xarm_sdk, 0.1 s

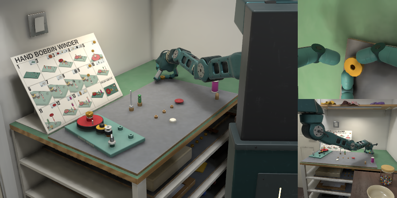R 771 320 17, 48 29 -83, -71 -43 -56, 27, tips 0 -20 134, 20 11 135, -20 11 135. Base. Camera -954 266 664, 91 6 -40, 6 -100 -2
arm.set_servo_cartesian([770.9, 319.6, 16.6, -146.3, -0.1, -58.8])
arm.set_gripper_position(156)
arm.move_thumb(0.0, -20.1, 133.8)
arm.move_index(19.6, 11.3, 135.3)
arm.move_middle(-19.7, 11.4, 135.3)
base.move(0.0, 0.0, 0.0)

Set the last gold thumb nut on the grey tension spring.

arm.set_servo_cartesian([768.8, 320.6, 21.6, -146.7, 0.1, -58.3])
arm.set_gripper_position(69)
arm.move_thumb(0.0, -20.1, 133.3)
arm.move_index(13.7, 7.9, 131.9)
arm.move_middle(-13.9, 8.1, 131.8)
base.move(-0.1, 0.0, 0.0)
